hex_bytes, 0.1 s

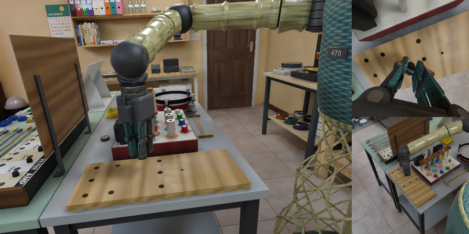R -109 267 522, 0 100 1, 87 0 -50, 21. Base. Camera 361, -2 33 94, 100 6 0

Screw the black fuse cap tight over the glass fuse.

86B7DA6F27F9802752E66800800800
